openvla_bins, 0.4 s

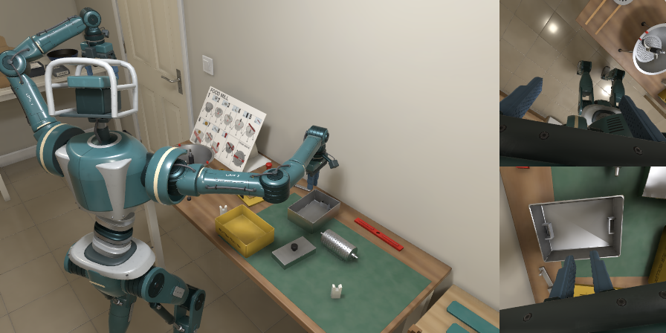R 234 66 1474, 0 83 55, -61 44 -66, 22. L -559 -349 1500, 0 83 55, 93 20 -30, 110. Base. Camera 1020, 0 -83 -55

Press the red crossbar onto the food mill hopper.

128 128 128 128 128 128 50 128 128 128 128 128 128 255 131 78 127
